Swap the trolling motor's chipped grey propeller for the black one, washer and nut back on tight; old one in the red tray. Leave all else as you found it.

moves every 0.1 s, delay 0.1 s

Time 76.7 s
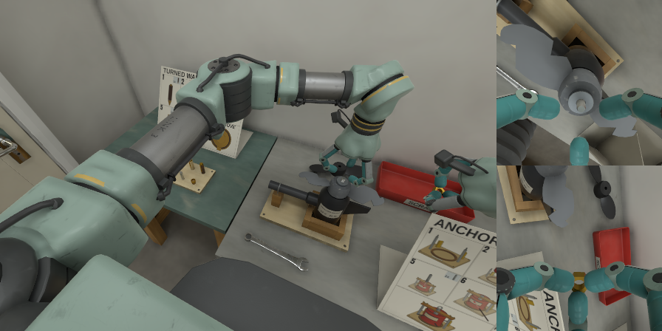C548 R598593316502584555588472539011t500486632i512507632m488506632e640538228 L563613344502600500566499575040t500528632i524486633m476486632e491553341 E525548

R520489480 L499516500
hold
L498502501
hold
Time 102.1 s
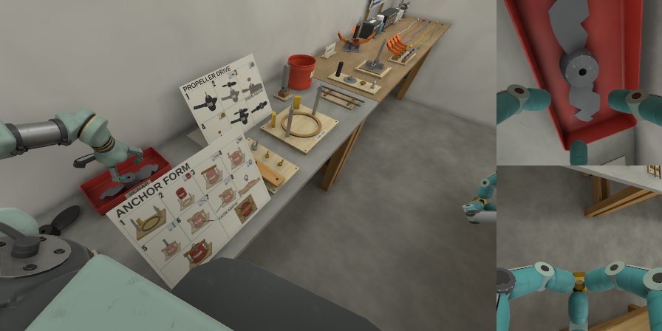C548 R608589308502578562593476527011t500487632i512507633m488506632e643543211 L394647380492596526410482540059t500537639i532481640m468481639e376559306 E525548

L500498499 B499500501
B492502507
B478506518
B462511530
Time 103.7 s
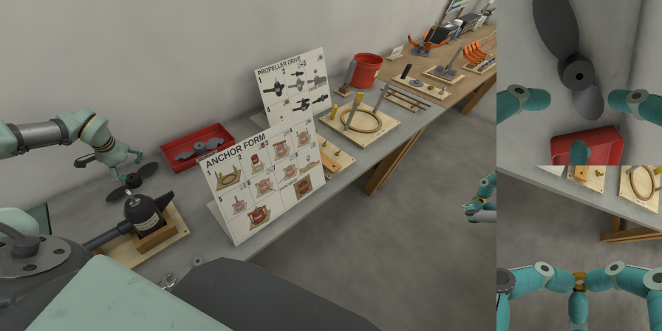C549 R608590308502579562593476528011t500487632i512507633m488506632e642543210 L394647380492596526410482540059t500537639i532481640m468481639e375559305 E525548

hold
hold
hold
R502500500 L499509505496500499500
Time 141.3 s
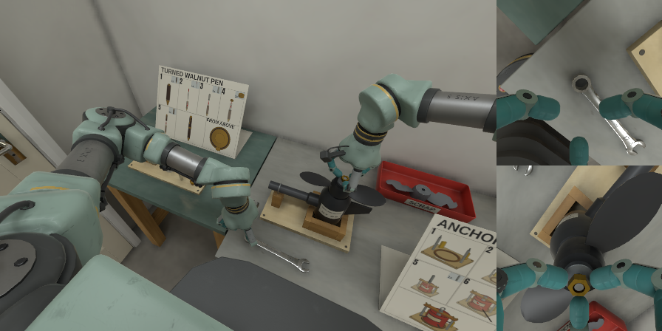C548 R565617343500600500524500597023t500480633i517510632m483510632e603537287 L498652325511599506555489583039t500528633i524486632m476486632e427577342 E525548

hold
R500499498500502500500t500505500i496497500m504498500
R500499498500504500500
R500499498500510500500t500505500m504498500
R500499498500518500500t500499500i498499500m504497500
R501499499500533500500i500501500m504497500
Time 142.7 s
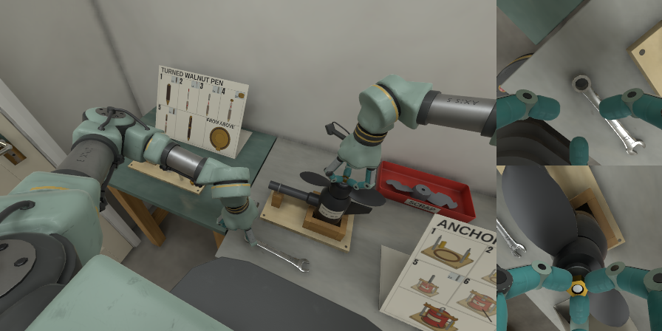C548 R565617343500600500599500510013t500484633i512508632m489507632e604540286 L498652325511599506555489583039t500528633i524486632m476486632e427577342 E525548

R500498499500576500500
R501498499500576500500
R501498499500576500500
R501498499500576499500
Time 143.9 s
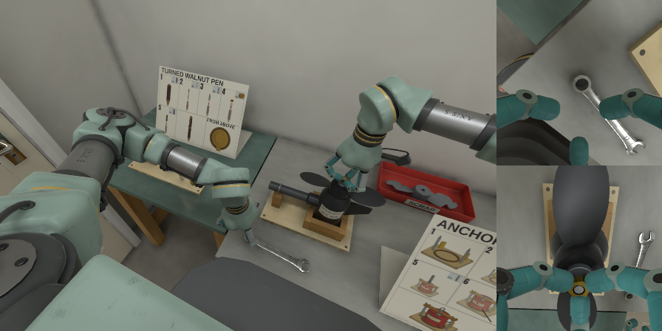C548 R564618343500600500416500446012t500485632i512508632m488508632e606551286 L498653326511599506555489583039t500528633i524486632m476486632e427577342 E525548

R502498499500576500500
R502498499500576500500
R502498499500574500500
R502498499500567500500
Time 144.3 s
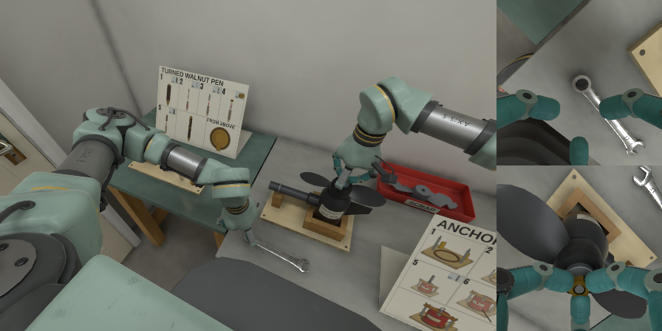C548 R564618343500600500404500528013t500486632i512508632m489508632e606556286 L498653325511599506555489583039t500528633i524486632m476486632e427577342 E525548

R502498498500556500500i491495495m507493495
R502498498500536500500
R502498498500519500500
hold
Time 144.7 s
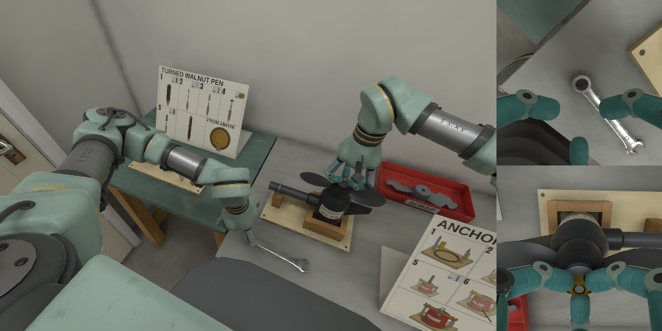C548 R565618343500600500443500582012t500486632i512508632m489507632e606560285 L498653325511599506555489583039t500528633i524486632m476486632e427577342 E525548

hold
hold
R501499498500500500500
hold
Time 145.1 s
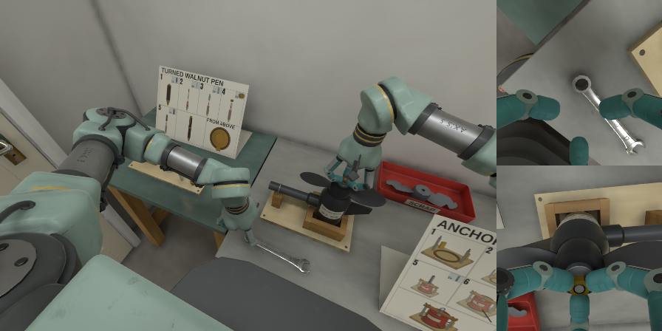C548 R565618343500600500448500585012t500486632i512508633m489507632e606560285 L498653325511599506555489583039t500528633i524486632m476486632e427577342 E525548

hold
hold
R501498498500491500500t500505497i493496495m507496496
R502498498500481500500t500502499i497498498m503498498
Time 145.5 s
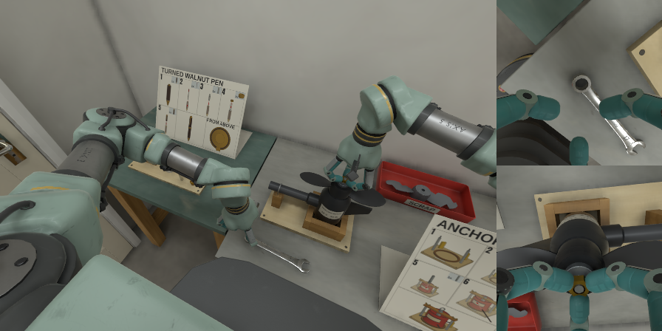C548 R564618343500600500448500586012t500486632i512508633m488507632e606560286 L498653325511599506555489583039t500528633i524486632m476486632e427577342 E525548

R502498498500465500500t500499500i501500500m499500500
R502499498500451500500t500498500i502500500m498501500
R501499498500438500500t500497500i503500500m497502500
R500499498500429500500t500496500i503501500m497502500
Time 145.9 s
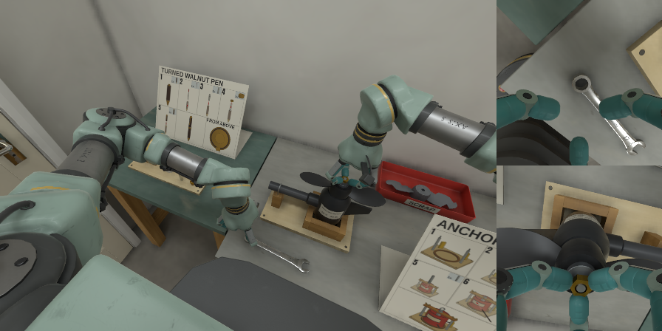C548 R565618343500600500419500559016t500484632i514510633m487507633e606558286 L498653325511599506555489583039t500528633i524486632m476486632e427577342 E525548

R500498498500425501500i502500499
R500498498500423501500
R500498498500423501500m499501500
R500499498500423500500
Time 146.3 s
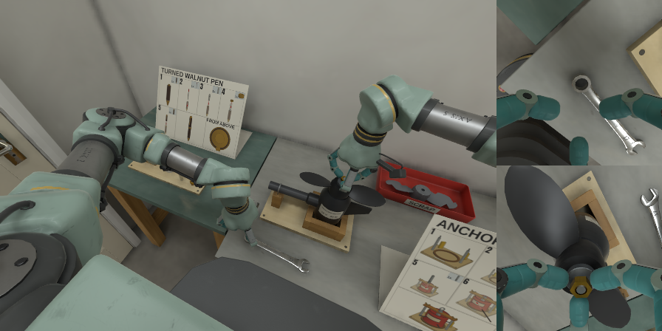C548 R565618343500600500402500480022t500481632i516510632m484509633e606553286 L498653325511599506555489583039t500528633i524486632m476486632e427577342 E525548

R500499498501424500500i501500500m499501500
R500499498500424500500
R500498499500424500500
R500498499500423500500
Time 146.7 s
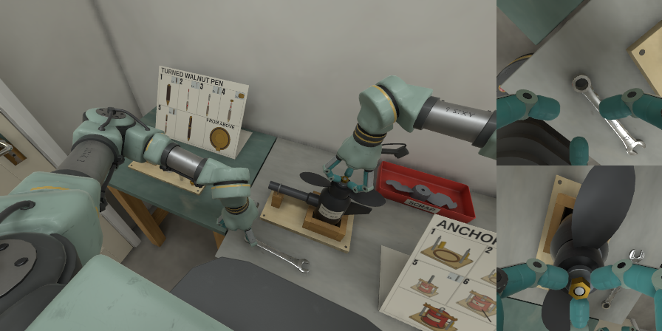C548 R565618343500600500443500418023t500480632i517510632m483510633e606548286 L498653325511599506555489583039t500528633i524486632m476486632e427577342 E525548

R501498499500423500500
R501499498500423501500
R501499498500423501500
R500499498500423501500
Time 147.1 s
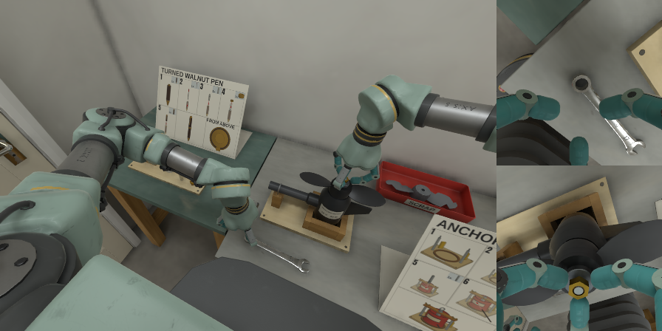C548 R565618343500600500536500407023t500480632i517510633m483510633e605544286 L498653325511599506555489583039t500528633i524486632m476486632e427577342 E525548

R500498498500423500500
R500499498500424500500
R500498498501424500500
R500499499500423500500
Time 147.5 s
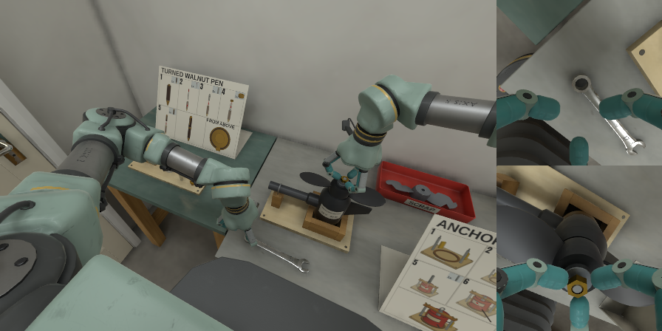C548 R565618343500600500591500458023t500480632i517510633m483510633e604541287 L498653325511599506555489583039t500528633i524486632m476486632e427577342 E525548

R500498499500423500500
R501499499500423500500
R501498498500424501500
R501499498500425501500
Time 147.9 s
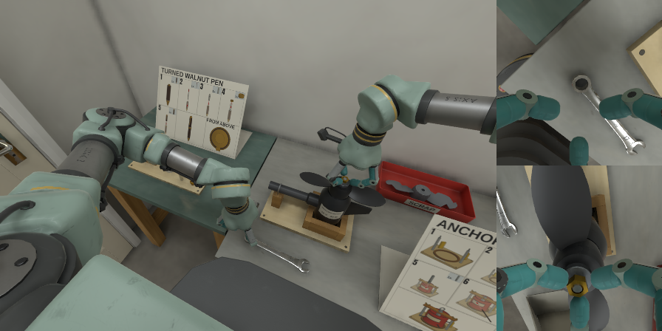C548 R564618343500600500591500542023t500480632i517510633m483510633e603538287 L498653325511599506555489583039t500528633i524486632m476486632e427577342 E525548

R500499498500432500500
R500499498500443500500
R500499498500463500500
R500498498500481500500
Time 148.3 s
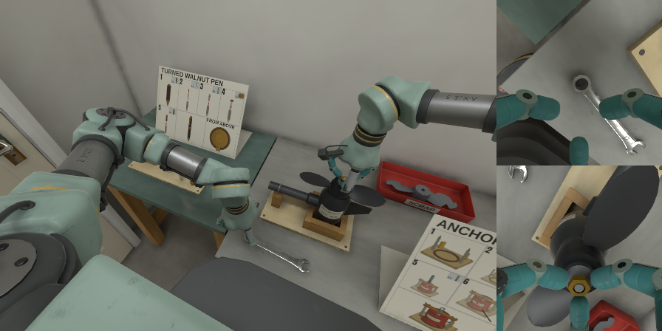C548 R565618343500600500528500596023t500480632i517510633m483510633e602537287 L498653325511599506555489583039t500528633i524486632m476486632e427577342 E525548

hold
hold
hold
R501499499500501500500t500504500i497498500m504497500
R501499499500503500500t500505500i496497500
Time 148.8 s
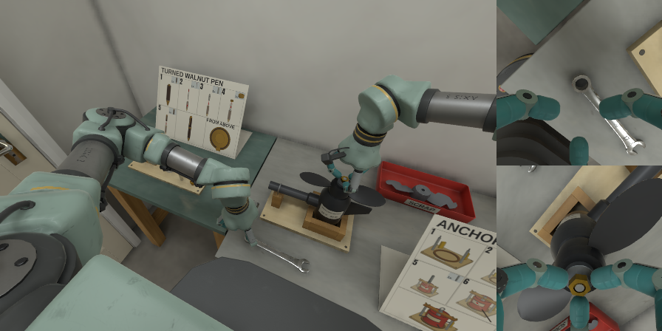C548 R565618343500600500518500598023t500480632i517510633m483510633e602536287 L498653325511599506555489583039t500528633i524486632m476486632e427577342 E525548

R501499499500510500500t500505500m505497500
R500499498500518500500t500499500i496497500m505497500
R500499498500534500500i500500499m505497500
R500499498500548500500t500500499i499500499m501499499
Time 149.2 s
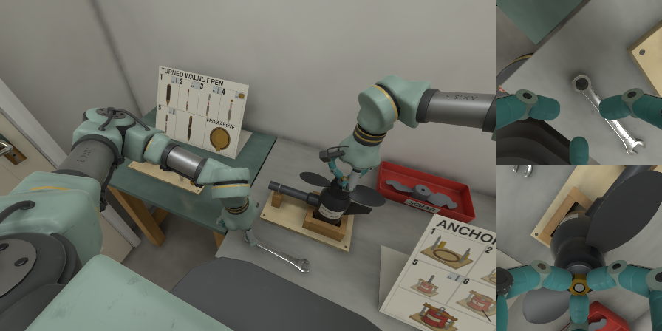C548 R565618343500600500530500595015t500483633i514508633m488507633e602536287 L498653326511599506555489583039t500528633i524486632m476486632e427577342 E525548

R500499498500562500500t500504498i495498497m504498496
R500499498501570500500t500507496i492496495m507496493e503511500
R500499498501574500500t500508496i491495494m509494493
R500498498501576500500
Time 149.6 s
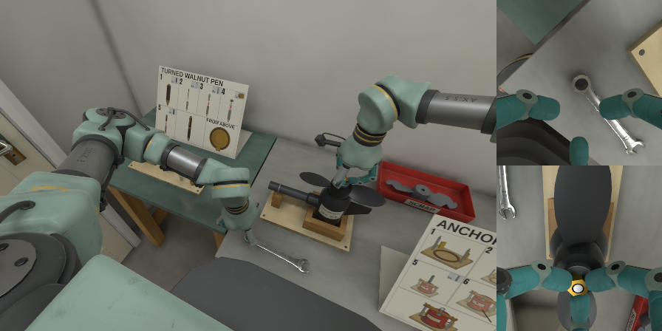C548 R564618343500600500584500555013t500484632i513507632m489507632e602538287 L498653325511599506555489583039t500528633i524486632m476486632e427577342 E525548

R501498499500576500500t500506497
R501498499500576500500
R501498499500576500500
R500498499500577500500
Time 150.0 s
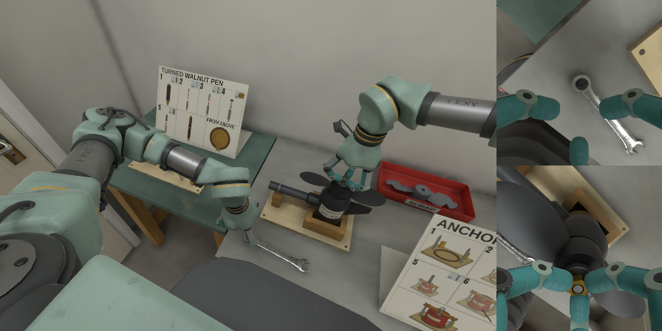C548 R565618343500600500596500473012t500485632i512507632m489507632e604541287 L498652326511599506555489583039t500528633i524486632m476486632e427577342 E525548

R501498500500577500500
R501498500500577500500
R501498500500576499500
R501498500500576499500
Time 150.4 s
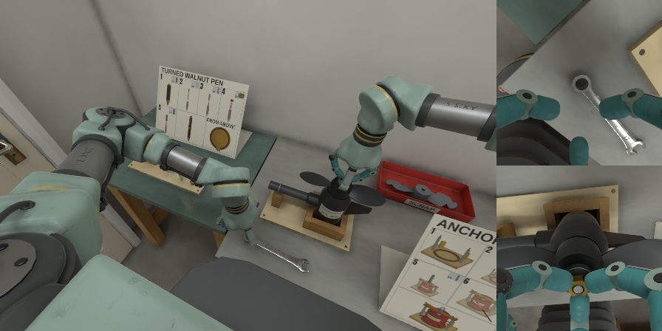C548 R564618343499600500541500409012t500485632i512507632m489507633e605543286 L498652326511599506555489583039t500528633i524486632m476486632e427577342 E525548

R502498500500577499500
R502498500501577500500
R502498500501577500500
R502498499500576500500t500506496m508494494e502515499
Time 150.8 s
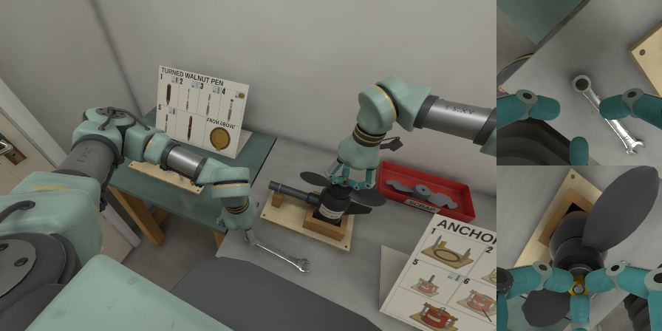C548 R564618343500600500458500409012t500485632i512508632m489507633e605546286 L498652326511599506555489583039t500528633i524486632m476486632e427577342 E525548

R502498499500576500500
R502498499500577500500
R502498499500577500500
R502498499500577500500
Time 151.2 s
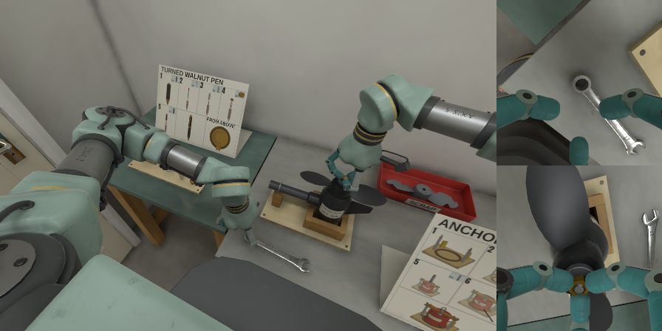C548 R564617343500600500404500473012t500485632i512508632m489507633e606550286 L498652325511599505555489583039t500528633i524486632m476486632e427577342 E525548

R502498498500576500500
R502498498500575500500
R502498498500568500500
R502497498500557500500
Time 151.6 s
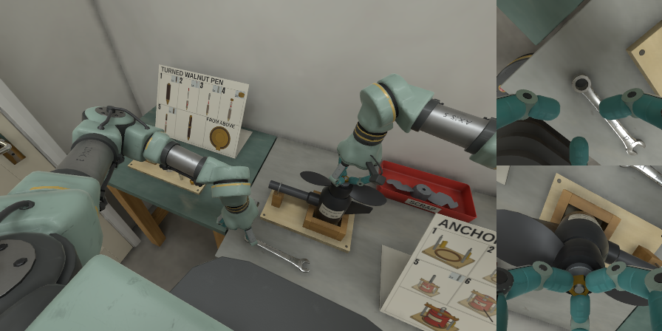C548 R564617343500600500417500555012t500485632i512508632m489507633e606555286 L498652325511599506555489583039t500528633i524486632m476486632e427576342 E525548

R502497498500537500500
hold
hold
hold
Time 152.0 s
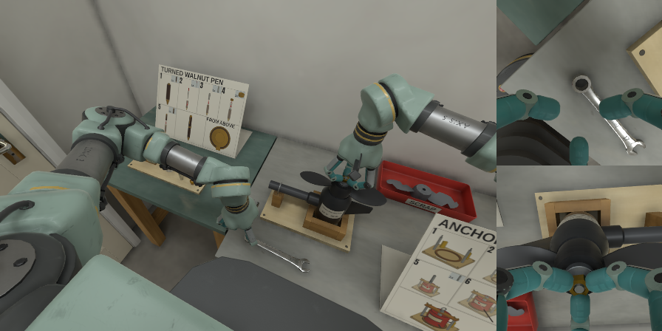C548 R565617343500600500446500584012t500485632i513508632m489507633e606558285 L498652325511599505555489583039t500528633i524486632m476486632e427576342 E525548

hold
R501498498500492500500t500504497i493496495m506496496
R501498498500483500500t500501499i498499499m502499499
R501498498500466500500t500499500i501500500m499500500
R501498498500451500500t500498500i502501500m498501500
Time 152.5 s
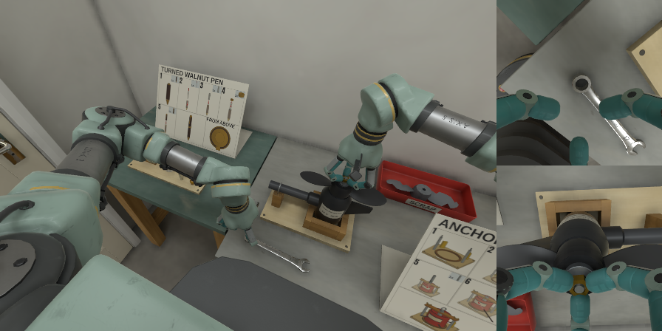C548 R564617343500600500444500583012t500485632i512508632m489507633e606557285 L498652325511599506555489583039t500528633i524486632m476486632e427576342 E525548

R501498498500437500500t500496500i503501500m497502500
R501498498500429500500t500496500i503501499
R500498498500425500500t500498500m498502499
R500498498500423501500i502500499
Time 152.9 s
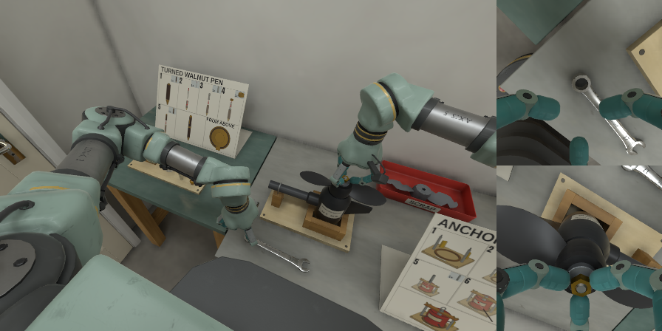C548 R565617343500600500405500532020t500481632i516510633m486509633e606553286 L498652325511599506555489583039t500528633i524486632m476486632e427577342 E525548

R500499498500423501500i500499500
R501499498500423501500m498501500
R501499499501423500500m498500500
R500498499501423500500t500499500
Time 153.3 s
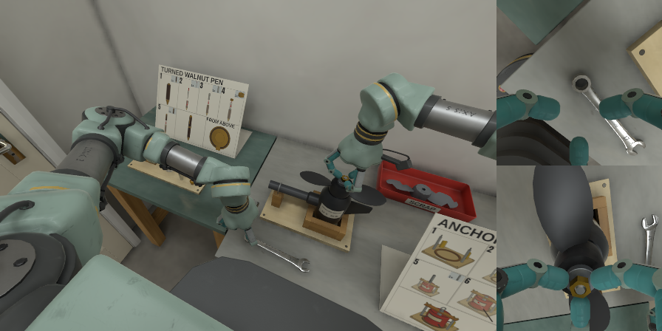C548 R565617343500600499414500448022t500481632i517510632m484510632e606548286 L498652325511599506555489583039t500528633i524486632m476486632e427576342 E525548

R500499498501423500500
R500498498500423500500
R501499498500423500500
R500498499500423500500
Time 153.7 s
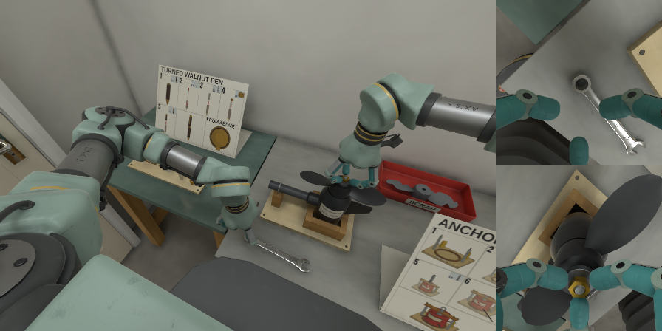C548 R565617343500600500474500403023t500480632i516509632m483510632e605544286 L498652325511599506555489583039t500528633i524486632m476486632e427576342 E525548

R501499498500424500500
R500499498500424500500
R501499498500423500500
R500498498500423500500
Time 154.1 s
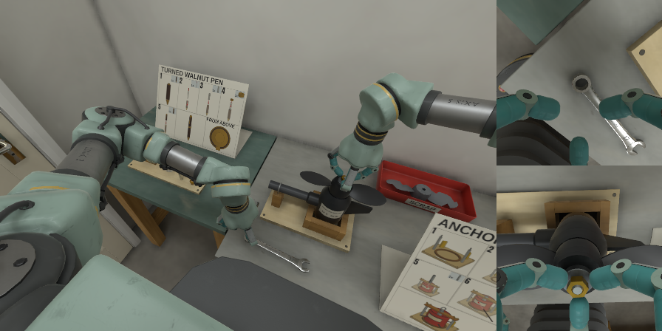C548 R565617343500600500565500424023t500480632i516509632m483510632e604541286 L498652325511599506555489583039t500528633i524486632m476486632e427576342 E525548

R500498499500423500500
R500498499500423501500
R500499499500423500500
R500499498500423501500
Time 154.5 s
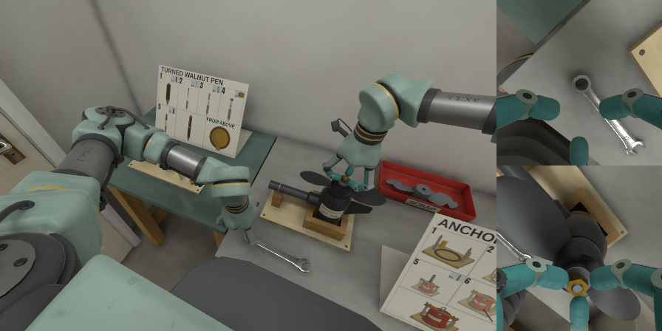C548 R565617343500600500600500501023t500480632i516509632m483510632e603538287 L498652325511599506555489583039t500528633i524486632m476486632e427576342 E525548

R501499498500423500500
R501498498500425500500
R501498498500432500500
R500499498500444500500
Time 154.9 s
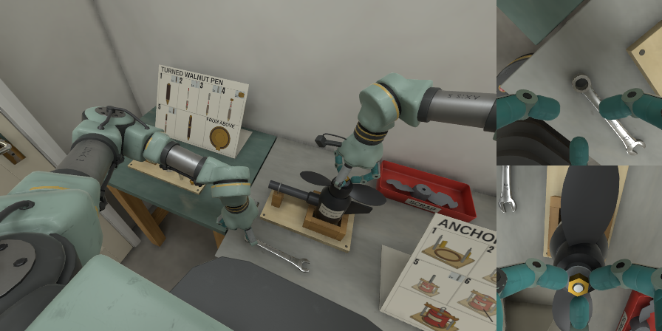C548 R565617343500600500571500570023t500480632i516509632m483510632e602536287 L498652325511599506555489583039t500528633i524486632m476486632e427576342 E525548

R500499498500463500500
hold
hold
hold
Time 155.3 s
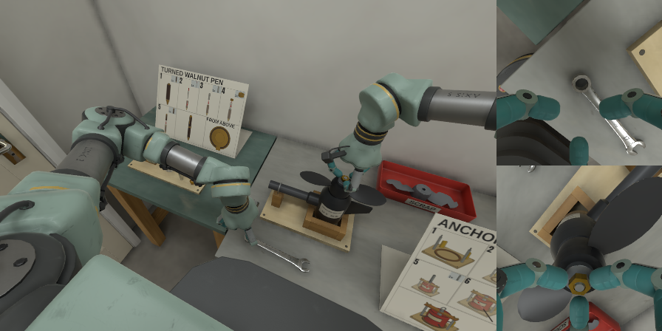C548 R565617343500600500518500598023t500480632i516509632m483510632e602535287 L498652325511599506555489583039t500528633i524486632m476486632e427576342 E525548

hold
Rt500504500i497498500m503498500
R500499498500503500500t500505500m504498500
R500499498500509500500i496498500m504498500
R500499498500518500500t500504500i496498500m504498500
